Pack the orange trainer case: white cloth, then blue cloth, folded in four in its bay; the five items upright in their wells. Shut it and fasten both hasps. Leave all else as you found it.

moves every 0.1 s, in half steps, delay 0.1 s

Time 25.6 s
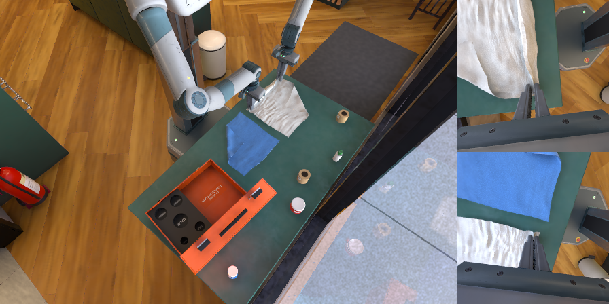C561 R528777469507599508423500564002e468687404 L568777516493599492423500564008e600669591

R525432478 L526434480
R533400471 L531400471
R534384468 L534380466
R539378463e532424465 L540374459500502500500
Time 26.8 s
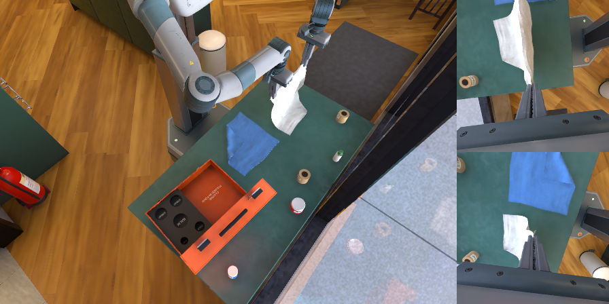C561 R550733450507599508423500564002e479659392 L591733497493599492423500564003e609645584

R584416427 L583416423
R584418427 L583416423
R581418429 L580416424
R576422432 L577422430500502500500
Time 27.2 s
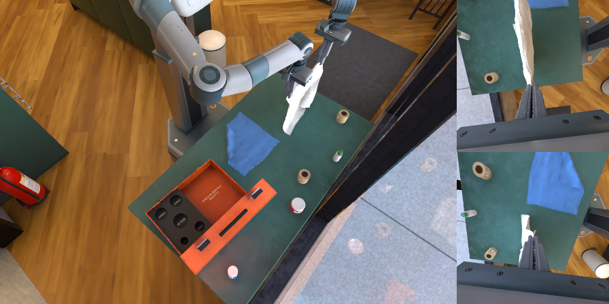C561 R564720438506599509424499565002e485649392 L604720485493599492424500565003e612638574

R568428440 L567430435
R552446454 L553444450
R536462468 L534462466
R512488487 L512486487499500498500
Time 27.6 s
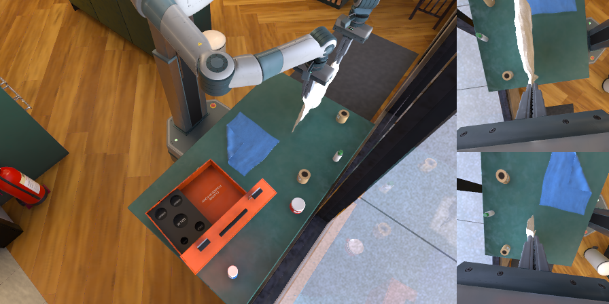C561 R576709428506599509424499565002e491641394 L616709474492599493425499566003e612633564

R493508504 L493508504
R471536521 L471534523e500514516
R458554534 L457554536e499524527
R447568544 L449568544e497532532
